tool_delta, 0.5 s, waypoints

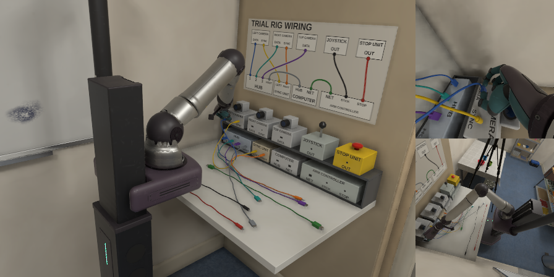R 118 521 1625, 50 75 44, -60 -7 80, 5, tips 17 32 107, 22 58 109, 7 45 62, -10 43 56, -23 41 51. Base. Camera 683, 1 36 93, 100 -4 0

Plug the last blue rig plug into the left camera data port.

R493501505499501501495t500509494i499485491m500500500r500500500l500500500
